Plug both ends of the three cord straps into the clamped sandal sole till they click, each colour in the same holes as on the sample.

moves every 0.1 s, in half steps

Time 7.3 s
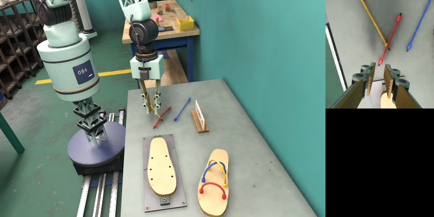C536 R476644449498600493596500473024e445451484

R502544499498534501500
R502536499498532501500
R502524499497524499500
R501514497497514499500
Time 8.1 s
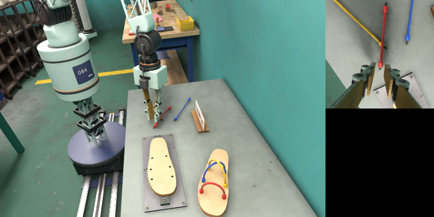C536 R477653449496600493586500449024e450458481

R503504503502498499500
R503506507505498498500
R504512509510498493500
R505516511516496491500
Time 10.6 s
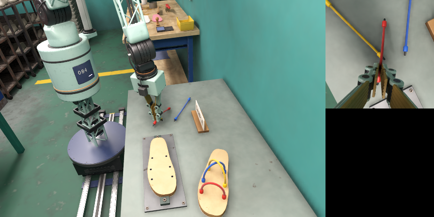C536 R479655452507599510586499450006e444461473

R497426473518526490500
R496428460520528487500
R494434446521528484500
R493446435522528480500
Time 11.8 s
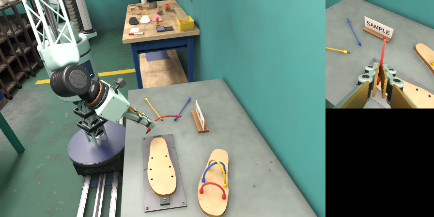C536 R475633412555577532550501413006e403469438

R490508413515520465500
R493508414514520461500
R493510414514518461500
R491512414514518461500
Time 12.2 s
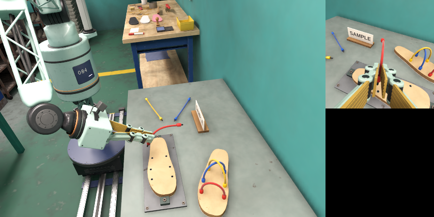C536 R474634394575558532539501408006e391487424

R493516415511516460500
R496522417510516458500
R495530419511516460500
R494540433511516460500
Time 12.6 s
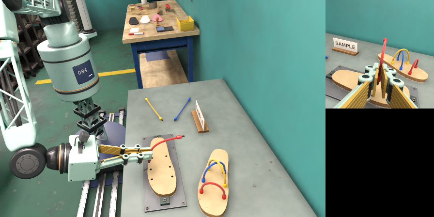C536 R473638374590531530531501405006e382513413

R495550454508514464500
R498552475506514469500
R498540490504510479500
R497524499501508488500
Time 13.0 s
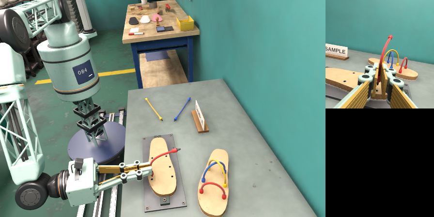C536 R472648367596510525525500403006e379539408

hold
hold
R500502500
hold
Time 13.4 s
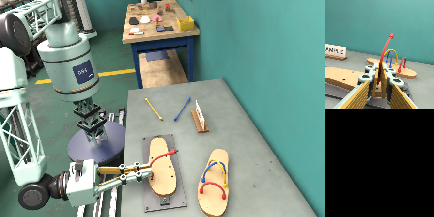C536 R472649368597509523523500403006e379540408

R500502500500498500500
R500500500
hold
hold
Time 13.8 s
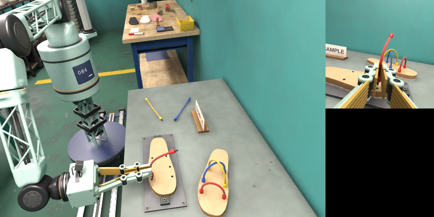C536 R472649367597509523524500403006e379540408

hold
hold
hold
hold
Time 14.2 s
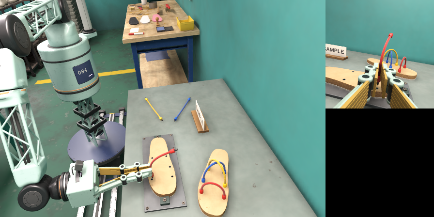C536 R472649367597509523523500403006e379540408

hold
hold
hold
hold
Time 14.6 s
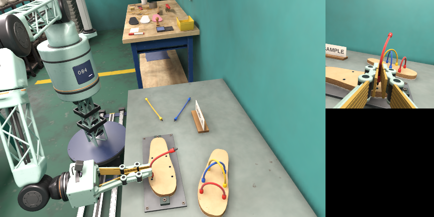C536 R472649367597509523524500403006e379540408

hold
hold
R500506500
R497512499
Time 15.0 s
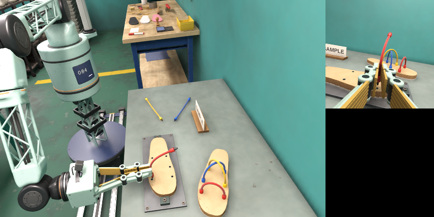C536 R472650367597509523524500403006e379541408

R497514499
R499512498
R502512499
R500514500
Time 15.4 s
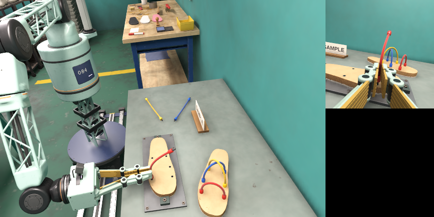C536 R472652367597509524524500403006e379544407

R500518500
R501522502
R503526501
R503524501
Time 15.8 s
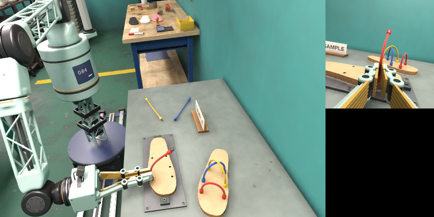C536 R472654367597507524524500403006e378548407

R503522501498502505500
R503520501
R503514501
R502506499
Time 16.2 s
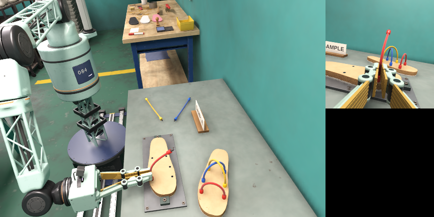C536 R472655367597507523523499403006e378548407

R502502499
R500500500
R500500500
hold
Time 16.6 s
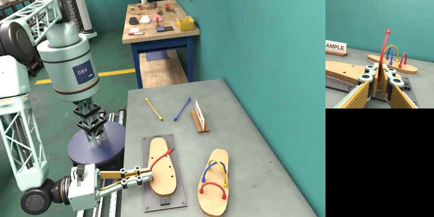C536 R472654367597509523523499403006e378545407

hold
hold
hold
hold
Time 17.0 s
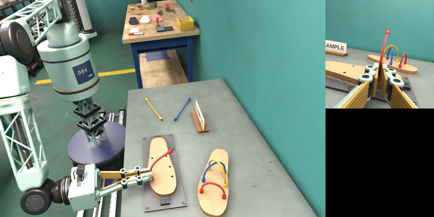C536 R472654367597509523523499403006e378545407

R500500500500500500518
hold
hold
hold
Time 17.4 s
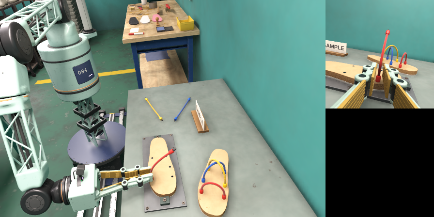C536 R472654367597509523523499403023e378545407

hold
R502496499499500503500
R503488501499500507500
R503474501496500517500
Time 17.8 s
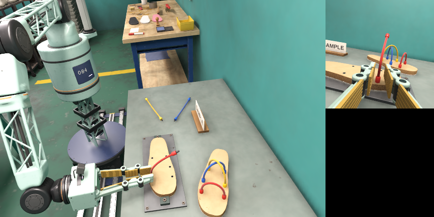C536 R472653367597511523523499403025e379543408

R502458499495500528500
R503446501492498536500
R503444501491498539500
R504444500491498539500
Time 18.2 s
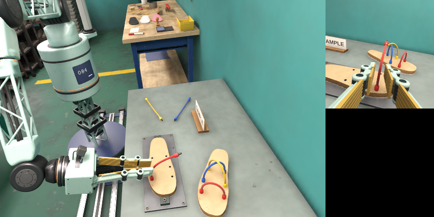C536 R472643368592532521522500403025e381516412

R507442501492498541500
R512446503490498542500
R517454504492498541500
R517468504494498536500
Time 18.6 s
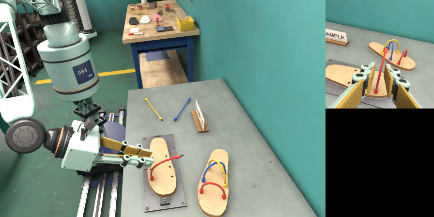C536 R474633368582554518522500403025e388490422

R516482502495498524500
R512492501496498515500
R504500500
hold
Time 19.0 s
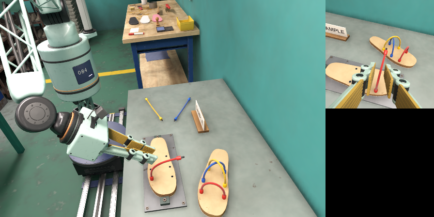C536 R477630369572567517523500403025e393483427

hold
hold
hold
hold
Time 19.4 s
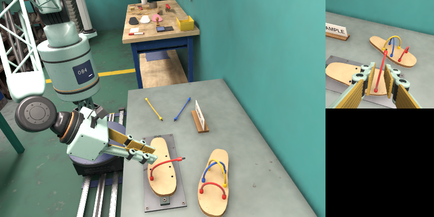C536 R477630369572567517523500403025e393483427

hold
hold
hold
hold
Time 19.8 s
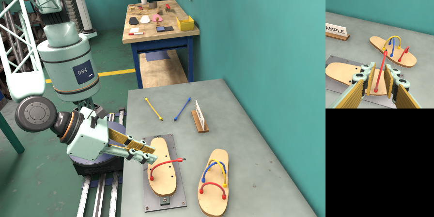C536 R477630369572567517523500403025e393483427

hold
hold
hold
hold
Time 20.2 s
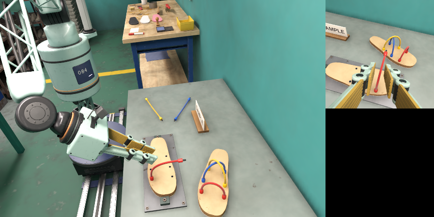C536 R477630369572567517523500403025e393483427

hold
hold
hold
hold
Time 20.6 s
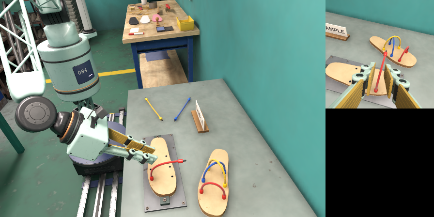C536 R477630369572567517523500403025e393483427

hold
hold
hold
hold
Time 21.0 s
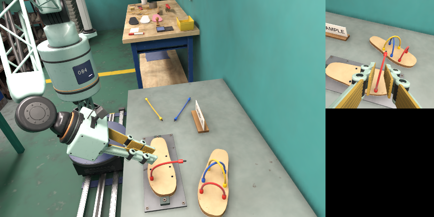C536 R477630369572567517523500403025e393483427

R503502501
R516508502501506497500
R531516502502512495500
R553530505502518486500
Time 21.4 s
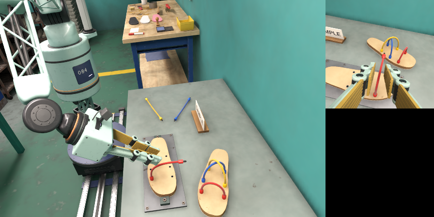C536 R482632369575565514518501402025e395484427

R566540506502520479500
R558548503500516480500
R542544501500510485500
R522534501
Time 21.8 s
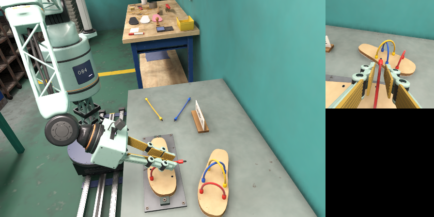C536 R492641370582556508509500400025e400494424

R512522501500502496500
R503510503
hold
hold
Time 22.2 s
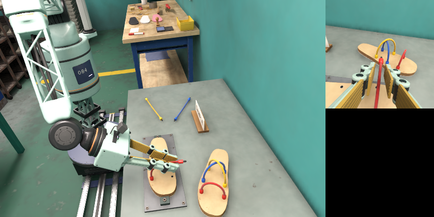C536 R494644370584555507508500400025e401498423

hold
R499500498500500500476
hold
R500500500
hold
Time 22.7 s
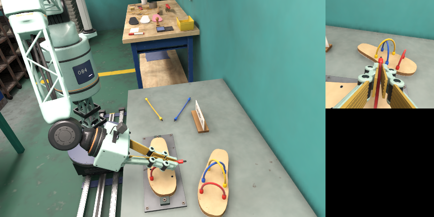C536 R494644370584555507508500400006e401498423

hold
hold
hold
R500498500499500507500
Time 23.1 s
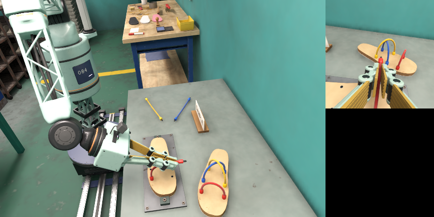C536 R494644370583555507508500400006e401498423

R500494500498500516500
R501488502499500527500
R501488502498500536500
R498488501496500541500
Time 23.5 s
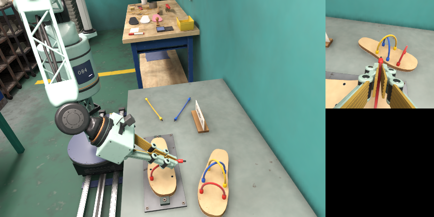C536 R493642370572569507508501400006e405489428

R496490500495500544500
R495490498495498544500
R495492498495500544500
R496494500496500541500
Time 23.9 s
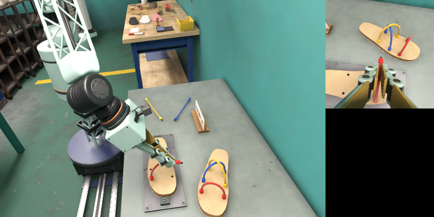C536 R492640370549587505509501400006e413480436

R496496500495500539500
R497502499494500542500
R499502498494500542500
R501506497494500542500
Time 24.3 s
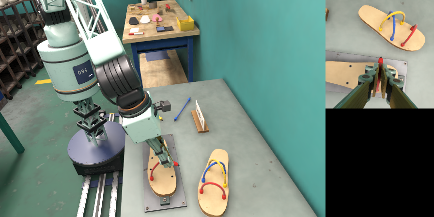C536 R491640370524597503509501400006e423479442

R500508500494500542500
R503512501494500542500
R504512500493500543500
R506514499493500543500
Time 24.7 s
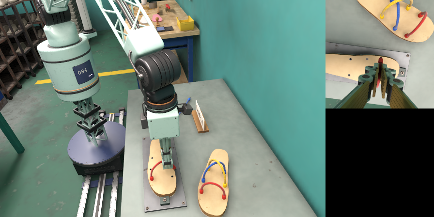C536 R491642370499600501509501400006e436488446

R507514501493500543500
R506516499494498542500
R508516499494498542500
R509516500494500540500
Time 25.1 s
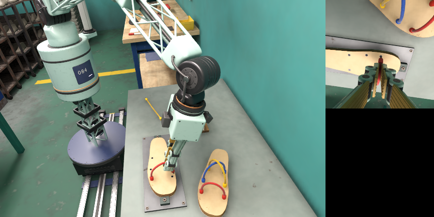C536 R493645370468595498509501400006e450505449

R507514501494500536500
R503510503494498527500
R501508502496498517500
hold
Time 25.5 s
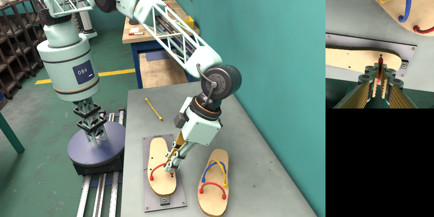C536 R494647370454589496509500400006e459522451

hold
hold
hold
R502506499503500501500
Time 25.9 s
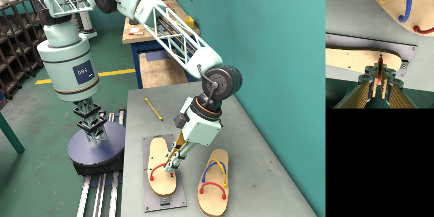C536 R494647370453588495510500400006e459523452

R502510499
R502516499
R500514500
R500514500
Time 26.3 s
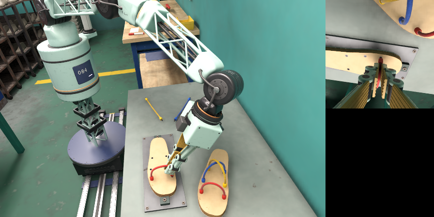C536 R494650370453588496509501400006e459527451

R498514501
R498520501
R496524502
R496528500
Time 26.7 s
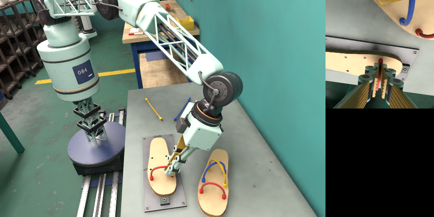C536 R494651370453588496509501400006e460528451

R494530501
R496524500
hold
R497514499
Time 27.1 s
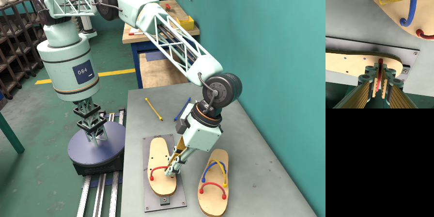C536 R494652370453588496510501400006e459529451

R498506501
R500502500
R500500500
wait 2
R500500500
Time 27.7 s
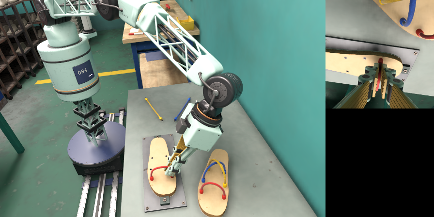C536 R494652370453588496509501400006e460528451

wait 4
R500500500
hold
hold
R500500500500500500518
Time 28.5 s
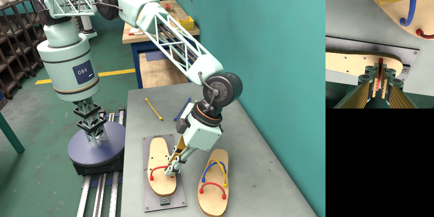C536 R494652370453588496509501400006e460528451

hold
hold
hold
R502498499
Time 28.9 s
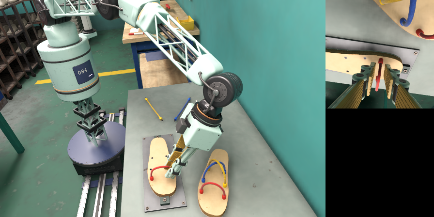C536 R494652370453588496510501400024e460528451

R506488499
R515476504
R526454519
R533444536501496497500
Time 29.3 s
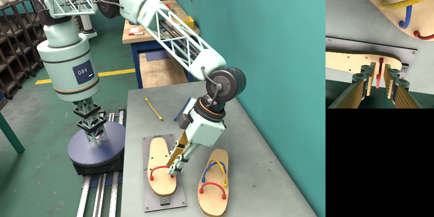C536 R497647371453588496509501400024e461526452

R527458556500488496500
R514484571501484493500
R506496583503480492500
R505496590504476489500
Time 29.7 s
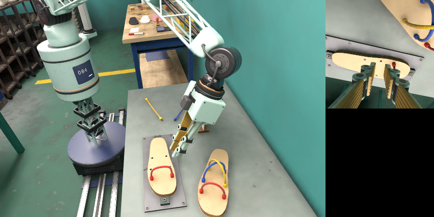C536 R501641386458590491521500402024e463504462

R502498595505472487500
R502498600507470486500
R501496602508470488500
R502498604510468487500
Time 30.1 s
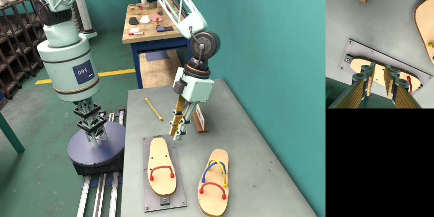C536 R501641407469594484543499410024e462481475

R502500604510468489500
R501500602512470488500
R504506603513470490500
R502512600513468490500
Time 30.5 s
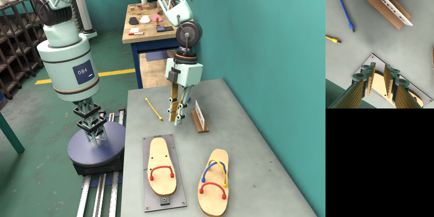C536 R502642427480596482561499421024e460466486

R504520599514468492500
R502530593514468492500
R501540587514468492500
R503544571515470494500
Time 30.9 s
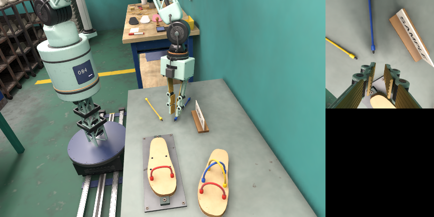C536 R502648450491599485581499441024e462461494

R504538553515474494500
R502528534513480494500
R499518518509488496500
R501510506
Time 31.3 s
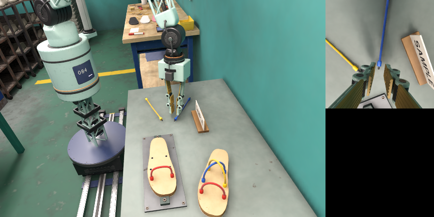C536 R502654459496600491589499454024e463463494

hold
hold
hold
R507514510501500502500
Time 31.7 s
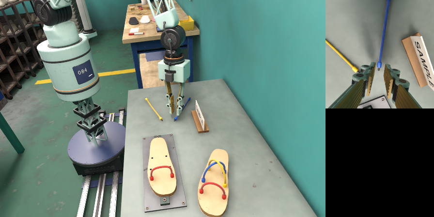C536 R502654459497600492589499454024e463463493

R511526521
R514538527
R510538522
R505532515
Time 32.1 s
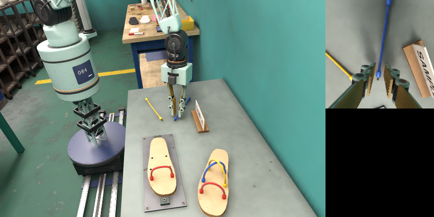C536 R505661464495600492589501454024e468469495

R503524507
hold
hold
hold
